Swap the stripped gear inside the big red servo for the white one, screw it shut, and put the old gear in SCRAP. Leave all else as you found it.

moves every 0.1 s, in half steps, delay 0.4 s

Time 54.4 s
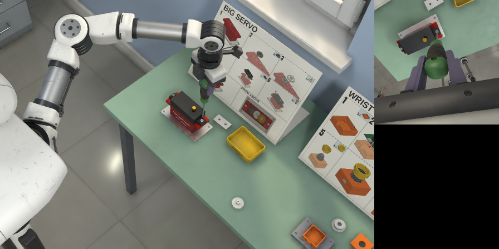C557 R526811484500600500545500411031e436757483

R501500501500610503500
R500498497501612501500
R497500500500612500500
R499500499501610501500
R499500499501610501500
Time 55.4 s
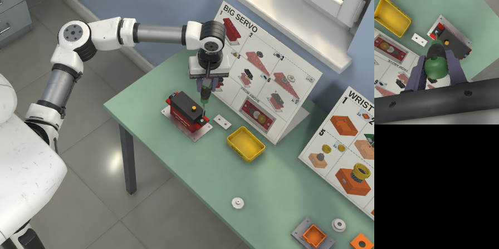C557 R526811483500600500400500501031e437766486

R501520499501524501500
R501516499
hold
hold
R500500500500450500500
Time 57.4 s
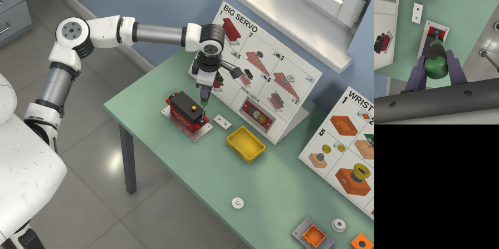C557 R526814483501600500486500401031e436761485

R499502499500380500500
R499502499500380500500e501502501
R499502499500380500500
R498502504497380500500e499496499
R499502501497380500500e500510503
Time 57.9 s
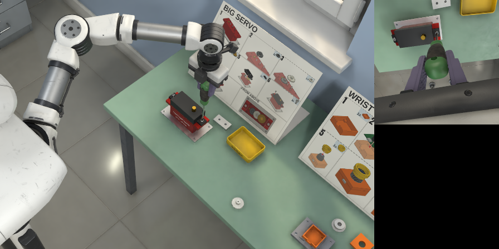C557 R526814484501600500583499444031e435757483

R499500499500388500500
R499490499500428500500
R497480500500480500500
R500482503499544501500
R504492502500594503500
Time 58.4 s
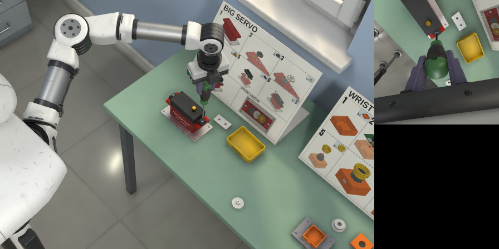C557 R526814484500600500587500549031e435757483

R504500499501616501500
R501500501500620500500e501530510
R499498501500620500500
R501500501500618500500
R504500499501618501500e500504500
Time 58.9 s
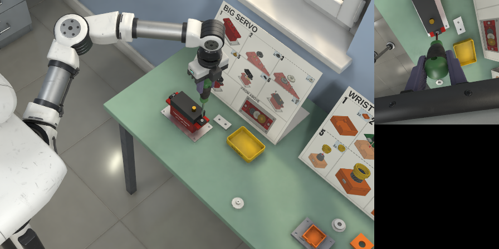C557 R526811484499600500589501547031e436757483

R503500497501618501500
R500498500500620500500
R499500499500620500500
R500500497501620501500
R502500496501620501500
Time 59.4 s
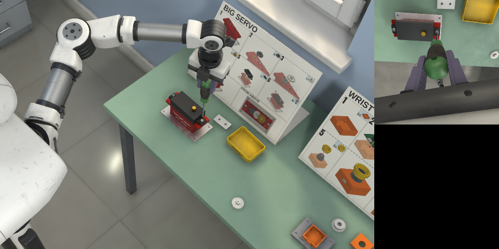C557 R526811484500600500581500442031e437762485

R500500497501618501500
R497500497501618501500
R499500501499620501500
R501498499500620503500
R499500499501620501500e503520503
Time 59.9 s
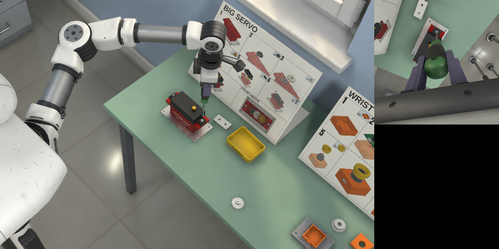C557 R526811483500600500484500401031e437766486

R499500499501620501500e501510501
R497500500501618501500e494492500
R499498499501618501500
R499498499501620501500
R500502506499612501500
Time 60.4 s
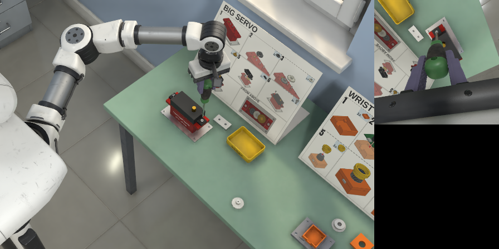C557 R526811483500600500405500470031e438770486

R500512506499570501500
R499520501500526500500
R499516499
hold
hold
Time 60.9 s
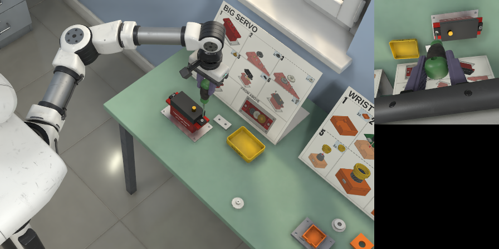C557 R526811483500600500429500570031e437771487

R501502499500450500500
R501502499500402500500
R503502497500382500500
R500502500499380499500
R500502500499380499500
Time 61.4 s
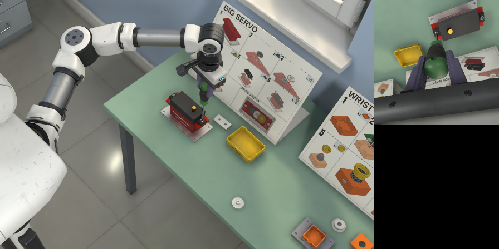C557 R526814483500600500437500578031e437772487

R501502501499380499500
R503502500500380500500
R503502500500380500500
R500502503499380499500
R500502503499378499500
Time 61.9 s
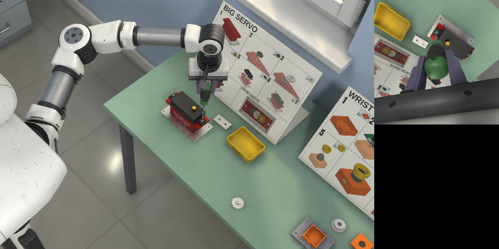C557 R526814483500600500401500487031e436769487

R501502501500378500500
R500502500500380500500
R500502500500380500500
R497502503499380499500
R497502503499380499500
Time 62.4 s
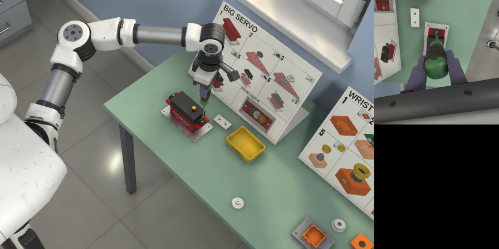C557 R526814483500600500468500405031e436765486

R499502501500380500500
R499502499500380500500
R499502499500380500500e501496499
R499502499500380500500
R497502503497380500500e501504501
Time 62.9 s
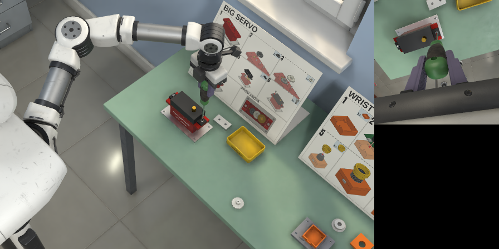C557 R526813484501600500571499430031e435759484

R499502501497380500500e501506501
R501500501499388501500
R499490499500428500500
R497482500500480500500
R499482499501544501500
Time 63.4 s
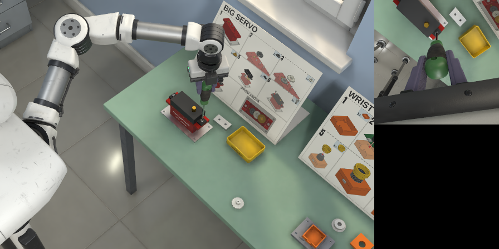C557 R526813484501600500595499532031e435756483

R501492499501594501500
R504498499501616501500
R500500503500620500500
R500500500500620500500
R503500500501618501500
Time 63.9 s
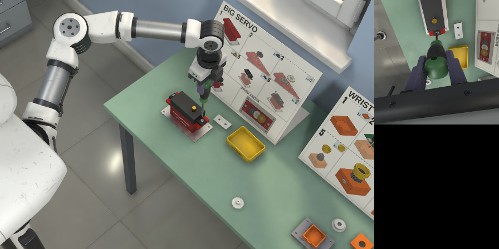C557 R525811484500600500575500567031e435755483

R504500499501618501500
R501500499501620501500
R499500501500620500500
R500498497501620501500
R500500497501618501500
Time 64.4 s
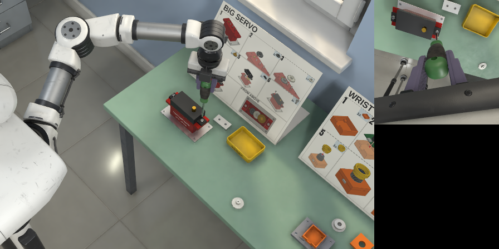C557 R526811483500600500594500465031e436761484

R502500496501620501500
R501500501500620503500
R501498499500620503500
R497498500500618500500
R497500500500618500500
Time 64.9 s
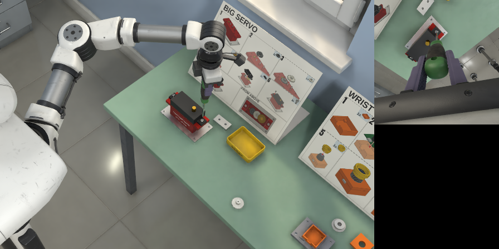C557 R526811483500600500510500401031e437765486

R499500499501620501500
R499500499501620501500
R499500499501620501500e499492499
R497500500501620501500
R499498501501620501500
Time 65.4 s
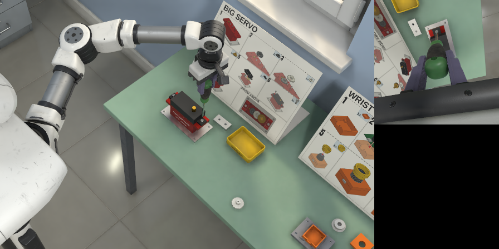C557 R526811483500600500416500446031e437769486

R500502500501610501500
R500512500501570501500
R500520500
R500514500500504500500
hold
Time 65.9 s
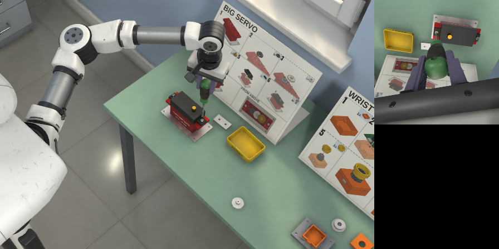C557 R526811483500600500414500552031e437770486

hold
R499502501499450499500
R500502500499402499500
R501502499499382499500
R506502500499380501500
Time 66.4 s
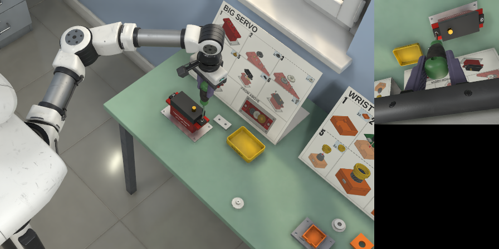C557 R526813483500600500434500576031e437772487

R503502503497380500500
R501502501499380499500
R497502500500380497500
R501502501500380500500
R503502500500380500500
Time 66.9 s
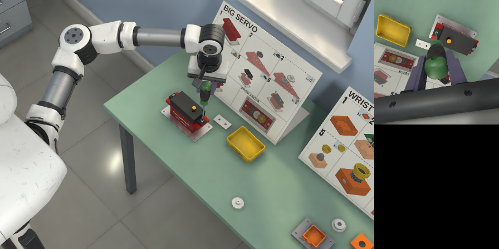C557 R526813483500600500400500506031e437769486

R501502501500378500500
R497502503499380499500
R497502503499380499500
R500502500500380500500
R500502500500380500500
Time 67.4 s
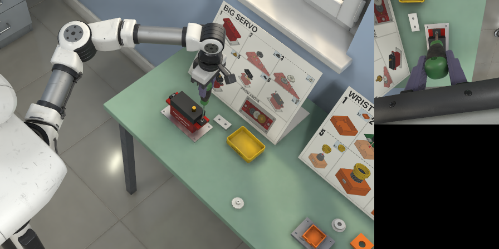C557 R526813483500600500450500413031e437765485

R500502500500380500500
R500502503499380501500
R500502503499380501500e502490496
R497502500500378500500e497498500
R497502500500378500500
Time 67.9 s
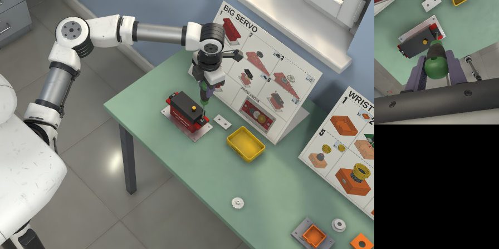C557 R526813483501600500556500417031e436760484

R499502499500380500500e501504501
R499502499500380500500
R499500499500388500500
R496490501499430499500
R500482503499482501500
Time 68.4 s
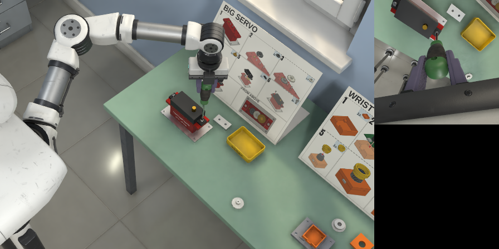C557 R526813484500600500599500515031e435756483

R503482500500544503500
R503492497501594501500
R503500500501616501500
R500500503500618500500e500532511
R501500501500618500500
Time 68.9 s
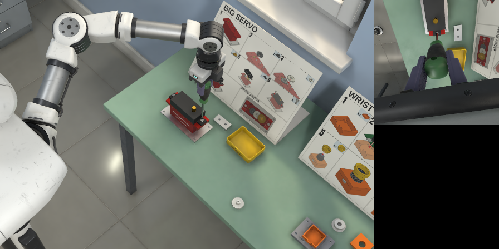C557 R525811484500600500563500577031e435754482

R501498501500620500500
R503498497501620501500e504508502
R501500499501618501500
R500500500500618500500
R499500499500620500500
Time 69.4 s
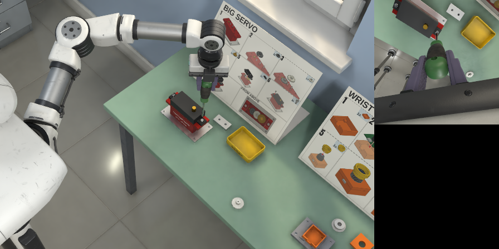C557 R526811484500600500599500490031e436760484

R500500497501620501500
R500500497501620501500
R500500497501620501500
R499500499501620501500
R501498501499618501500
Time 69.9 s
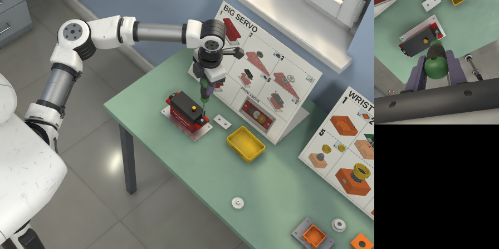C557 R526811484500600500535500406031e436764485

R501498499500618503500
R499500499501620501500
R500500497501620501500
R496500501500620500500e496498501
R497500500501620501500e494492500
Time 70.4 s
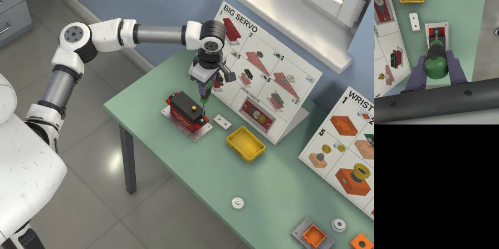C557 R526810483500600500432500427031e437768486

R497498500501620501500
R499502499501612501500
R499512501500570500500
R499520501
R500514500500504500500
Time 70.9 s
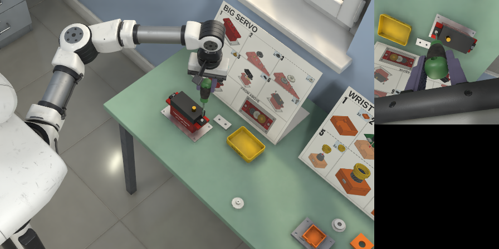C557 R526811483500600500404500528031e437769486

R500506500
hold
hold
R501502499500450500500
R503502497500400500500
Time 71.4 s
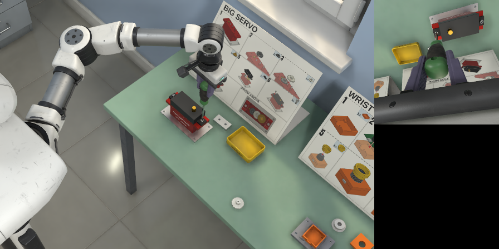C557 R525813483500600500432500573031e437771487

R500502500499380499500
R501502501499380499500
R501502501499380499500
R504502499500380500500
R500502503499380499500
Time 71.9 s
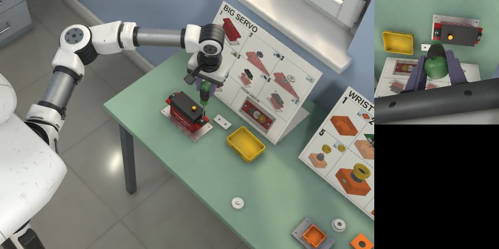C557 R526813483500600501406500535031e437770487

R500502503499380499500
R500502503499380499500
R500502500500380500500
R500502500500380500500
R500502500500380500500
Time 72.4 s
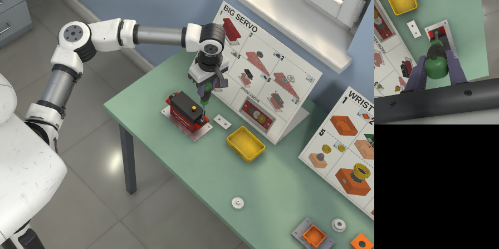C557 R526813483501600500427500431031e437766486

R500502506497380500500
R500502506497380500500
R499502501500380500500
R499502499501380501500
R497502500500378500500e499496499
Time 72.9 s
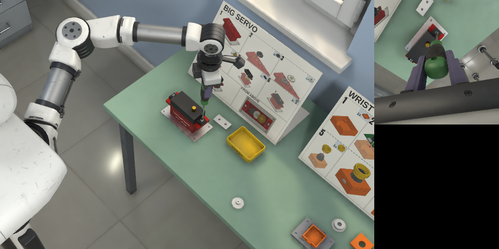C557 R526813483501600500529500404031e436761485

R499502499500378500500
R499502499500380500500e500500500
R500502500499380501500e501506501
R497502503497380500500
R497500500499388499500
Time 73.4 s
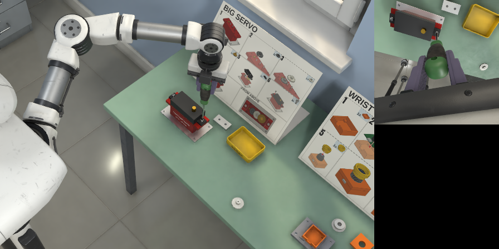C557 R526813484501600500599499485031e435757483

R499492499500430500500
R500482497501482501500
R503482500500544503500
R500490503500594500500
R500498503500616500500
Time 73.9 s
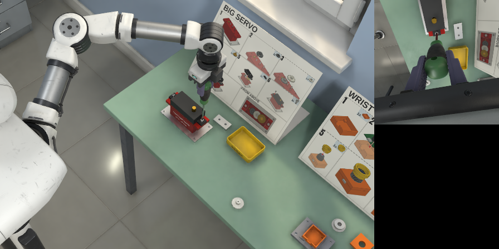C557 R526813484501600500563499578031e435755483

R501500499501618501500
R504500499501618501500
R503500497501620501500e503530509
R500500503500620500500
R499500501500618500500e498512504
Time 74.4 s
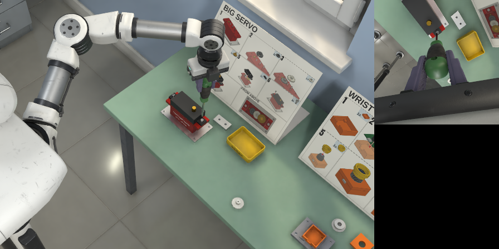C557 R526810484500600500597500525031e435756483

R500500497501618501500
R503498497501620501500
R503500497501620501500
R500500497501620501500
R499500496501620501500
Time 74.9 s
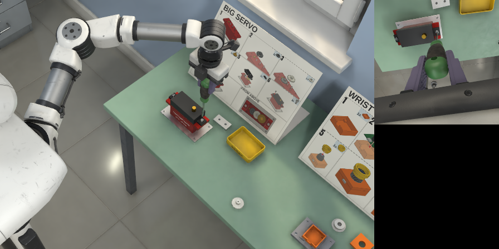C557 R526810484500600500567500425031e436762485

R500498500500618503500
R500500500500618503500
R497500500500620500500
R496500501500620500500
R497498500501620501500
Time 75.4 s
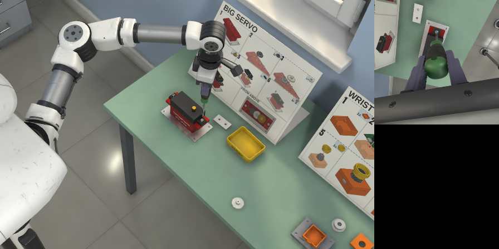C557 R526810483500600501463501407031e437766486

R499500499501620501500
R500500500501620501500e499492499
R499500501501618501500
R499500501501610501500
R500512497501570501500
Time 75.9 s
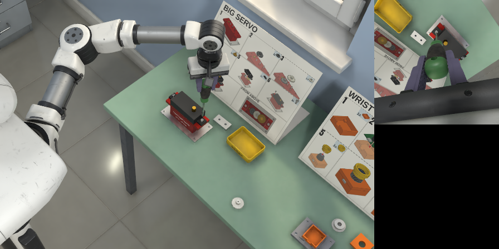C557 R526810483500600500400500492031e437769486

R501520499501526501500
R501516499
hold
R499502501499500499500
hold
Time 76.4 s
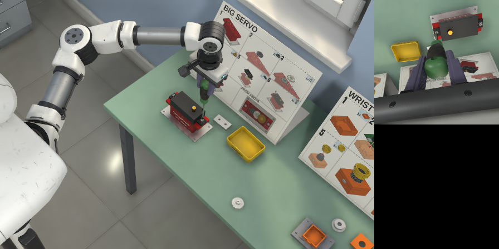C557 R526812483500600500429500570031e437770487

hold
R501502499500454500500
R503502497500410500500
R500502500499392499500
R501502501499390499500
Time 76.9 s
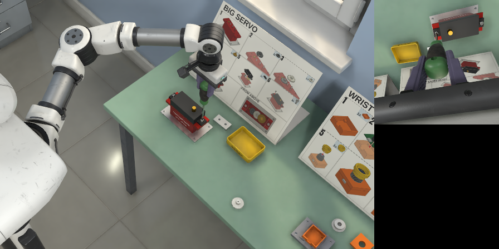C557 R525813483500600500429500571031e437771487

R501502501499388499500
R503502500500388500500
R500502503499390499500
R500502503499390499500
R501502501500390500500
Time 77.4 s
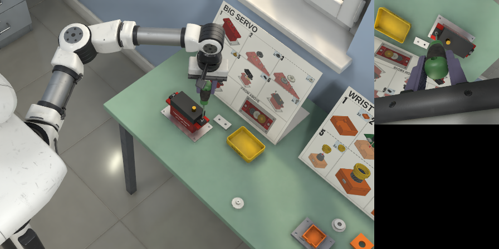C557 R526813483500600500400500495031e437769486

R501502501500390500500
R501502501500388500500
R501502501500388500500
R499502501500390500500
R499502501500390500500
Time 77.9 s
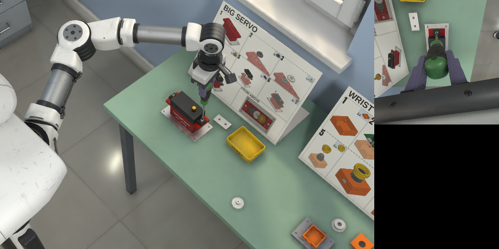C557 R526813483500600500452500412031e436765486

R499502501500390500500
R499502501500390500500
R497502500500390500500
R497502500500388500500e500500500
R496502501499388499500
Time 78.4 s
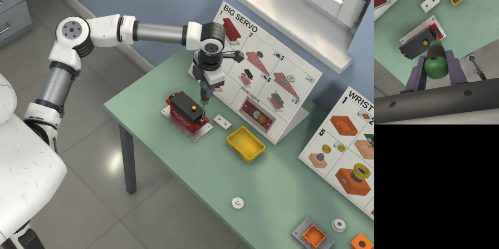C557 R526813483500600500551500414031e436760484

R498502504497390500500e499496499
R499502501497390500500e501506501
R500502500499390501500
R499502499500390500500
R499502499500396500500
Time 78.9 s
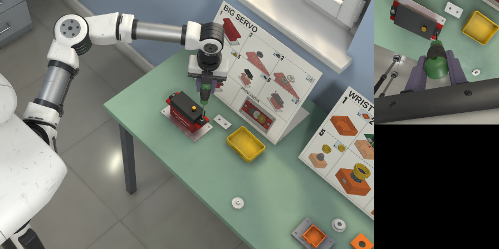C557 R526813484501600500600499499031e435756483

R499502499500434500500
hold
hold
hold
R496466498500500500506e496498501
